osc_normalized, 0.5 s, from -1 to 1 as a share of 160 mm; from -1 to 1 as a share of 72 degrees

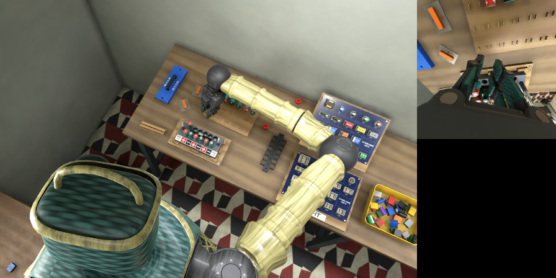R 668 34 898, -13 9 -99, -54 -84 0, 22. Base. Camera 64 -168 2269, 33 11 -94, 34 -94 1

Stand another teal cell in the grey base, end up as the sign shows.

[0.285, -0.169, -0.026, -0.122, -0.218, 0.119, 0.60, 0.000, 0.000, 0.000]
